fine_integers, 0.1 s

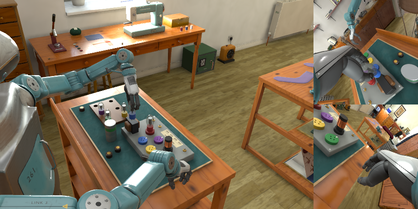R 581 60 103, 0 0 -100, 81 58 0, 32, tips 15 23 125, 21 70 126, 4 70 126. L 413 420 220, -1 0 -100, -37 93 0, 33, tips 15 -23 124, 22 -71 125, 4 -71 125. Base. Camera 419 -603 915, 9 82 -56, 100 -9 3
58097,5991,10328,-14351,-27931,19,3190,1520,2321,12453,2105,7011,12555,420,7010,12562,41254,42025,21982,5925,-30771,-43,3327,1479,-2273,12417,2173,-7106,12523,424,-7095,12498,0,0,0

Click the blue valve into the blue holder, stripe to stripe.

58084,5962,10386,-14347,-27926,3,3249,1537,2320,12458,2102,7068,12522,422,6957,12522,44236,38117,21482,1451,-31361,47,1832,1635,-4132,11997,2089,-5839,12234,460,-6412,12304,3,0,0
